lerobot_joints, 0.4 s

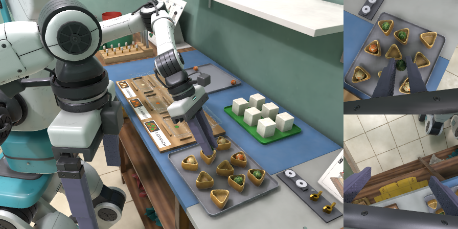R joints -5 120 31 106 -54 103 -150, 342 -376 262, 0 0 -100, 0 100 0, 128. L joints 107 11 -102 93 -100 65 62, 535 -62 100, 45 -21 -87, -43 -90 0, 23. Torso joints 258. Base. Camera 485 -688 616, -8 83 -55, 100 8 -1
{"right_j1.pos": -5.5, "right_j2.pos": 119.7, "right_j3.pos": 31.5, "right_j4.pos": 105.7, "right_j5.pos": -54.0, "right_j6.pos": 102.9, "right_j7.pos": -150.1, "right_grip.pos": 100, "left_j1.pos": 106.9, "left_j2.pos": 10.8, "left_j3.pos": -102.0, "left_j4.pos": 93.5, "left_j5.pos": -100.3, "left_j6.pos": 65.0, "left_j7.pos": 62.3, "left_grip.pos": 18, "t1.pos": 257.7, "forward.pos": 0.0, "left.pos": 0.0, "turn_left.pos": 0.0}

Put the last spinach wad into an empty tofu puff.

{"right_j1.pos": -5.5, "right_j2.pos": 119.6, "right_j3.pos": 31.4, "right_j4.pos": 105.9, "right_j5.pos": -54.0, "right_j6.pos": 102.8, "right_j7.pos": -150.1, "right_grip.pos": 100, "left_j1.pos": 102.4, "left_j2.pos": -3.5, "left_j3.pos": -101.5, "left_j4.pos": 78.2, "left_j5.pos": -100.3, "left_j6.pos": 62.7, "left_j7.pos": 57.2, "left_grip.pos": 18, "t1.pos": 258.3, "forward.pos": 0.0, "left.pos": 0.0, "turn_left.pos": 0.0}
